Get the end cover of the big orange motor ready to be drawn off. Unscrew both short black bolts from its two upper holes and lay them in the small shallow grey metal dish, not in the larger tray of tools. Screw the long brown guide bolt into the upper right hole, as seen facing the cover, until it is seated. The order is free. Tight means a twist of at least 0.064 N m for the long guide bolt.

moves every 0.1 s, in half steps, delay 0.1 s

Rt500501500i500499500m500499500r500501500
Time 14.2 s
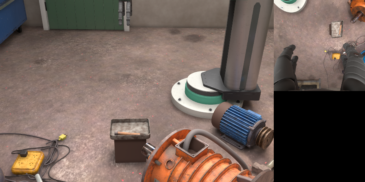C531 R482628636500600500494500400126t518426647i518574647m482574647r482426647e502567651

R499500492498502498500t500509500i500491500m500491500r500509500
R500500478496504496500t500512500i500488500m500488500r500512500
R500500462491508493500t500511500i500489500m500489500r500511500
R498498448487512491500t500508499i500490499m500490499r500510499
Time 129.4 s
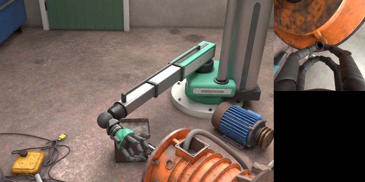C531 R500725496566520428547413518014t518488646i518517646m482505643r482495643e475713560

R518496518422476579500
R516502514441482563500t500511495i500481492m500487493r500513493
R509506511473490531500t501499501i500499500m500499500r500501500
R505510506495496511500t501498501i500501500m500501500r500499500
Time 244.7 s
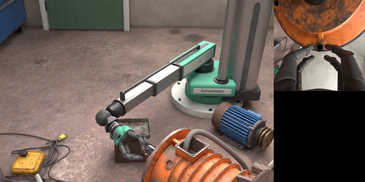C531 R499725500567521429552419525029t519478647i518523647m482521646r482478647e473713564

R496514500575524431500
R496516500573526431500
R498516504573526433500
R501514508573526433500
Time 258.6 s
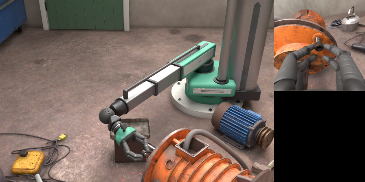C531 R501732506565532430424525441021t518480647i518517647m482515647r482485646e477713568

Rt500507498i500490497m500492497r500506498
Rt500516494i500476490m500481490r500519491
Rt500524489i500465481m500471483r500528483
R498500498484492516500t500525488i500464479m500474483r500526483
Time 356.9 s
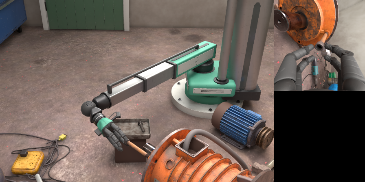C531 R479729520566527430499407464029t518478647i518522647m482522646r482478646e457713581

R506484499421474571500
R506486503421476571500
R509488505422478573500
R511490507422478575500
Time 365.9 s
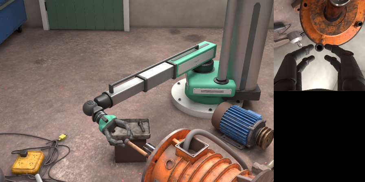C531 R482724521567518428572463559028t518478647i518522646m482522646r482478646e458713582

R502498500493498507500
R500500500
hold
hold
hold
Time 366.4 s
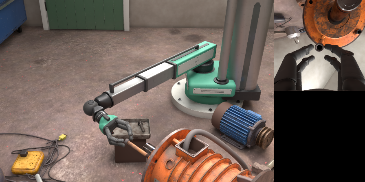C531 R483724521567517428573472562028t518478647i518522646m482522646r482478646e459713583

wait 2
Rt500505500i500496500m500495500r500504500
hold
Rt500505500i500496500
Rt500505500i500499500m500495500r500504500
Rt500502500i500501500m500495500r500504500
Rt501500500
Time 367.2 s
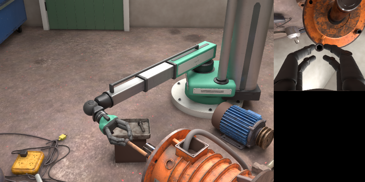C531 R483724521567517428573472562020t518483647i518519647m482517646r482482646e459713583

Rm500495500r500504500
Rm500496500r500504500
hold
Rt499502499i500499500m500499500r500499500
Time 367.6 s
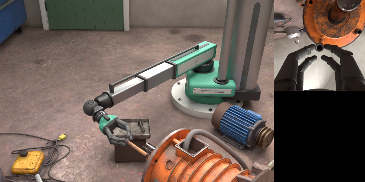C531 R483724521567517428573472562022t519483647i518520647m482512647r482486646e459713583

Rt499511496i500486495m500487494r500511495
Rt500520491i500473488m500475486r500524487
Rt500525487i500466482m500469480r500531481
Ri500468483m500475483r500526484
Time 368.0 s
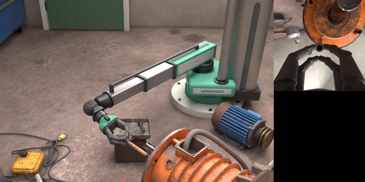C531 R483724521567517428573472562016t519485646i518517645m482504643r482493643e459713583

R498502498518506482500t500524488m500475484r500526485
R491504495549514452500
R489508491571518432500
R489512491578520427500i500469484
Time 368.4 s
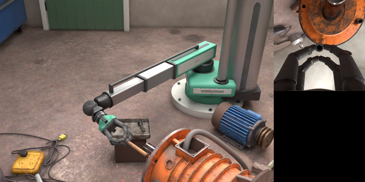C531 R482724520567519428566442547015t518485646i518516645m482503643r482494643e458713582

R491514495580524427500
R492516497581526429500
R494518499581528429500t501526487i500471487
R496518502581528429500
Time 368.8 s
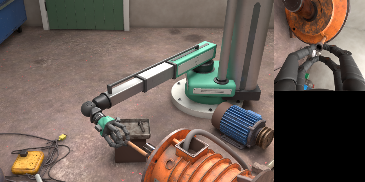C531 R480727520567523429523403490016t518484647i518515644m482503643r482494643e457713581

R500518504581530429500
R503518508581530429500
R505516509579532429500
R507514511577532429500t500527485i499472487
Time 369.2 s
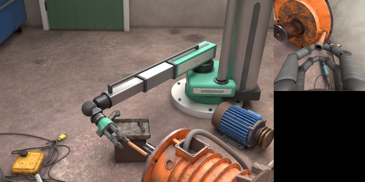C531 R480731521565529430465429439016t518484647i518515644m482503643r482494643e457713581

R510510513576532427500t500525487i499475490m500477487r500523487
R511506511576534425500t500527485i499471486m500475484r500526484
R511502511574536425500t501526486i499470485
R513500509572534424500t501525487i499469484
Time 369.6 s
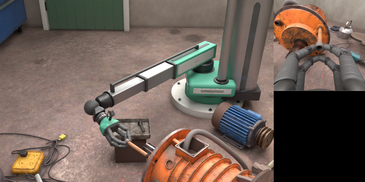C531 R482732524565531431427500432015t518486646i518517646m482504643r482494643e460713584

R511496507572534422500i499468483
R511494505572534422500
R510492503572534420500
R508492499570532420500t501523489i499466482
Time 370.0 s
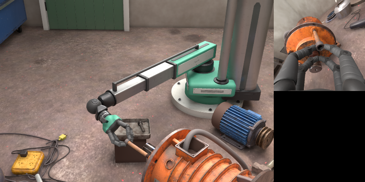C531 R485730526566528430437571469016t518487645i518518647m482504643r482494643e462713586

R508490497570530420500t501522489i499466481
R506490495571530418500i499465481
R503490494571528418500i499465480
R501490492571526418500i499465481
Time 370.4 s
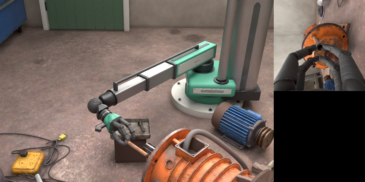C531 R487727526566523429492597523016t518487645i518518647m482504643r482494643e463713587

R497492490571522418500i498466481
R495492489573522417500i498466481
R497496490557516435500t501512495i499482493m500486493r500514493
R499500494529508469500t500501500i500500501m500499500r500501500
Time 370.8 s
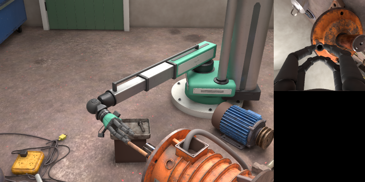C531 R485724524567518428550561562015t518486645i518517646m482504643r482494643e462713586

R502502498t500499500i500502501m500501500r500499500
Rt500499500i500504501m500502500r500498500
Rt500498499i500505500m500503500r500497500
Rt500496500i500505500m500510501r500491501
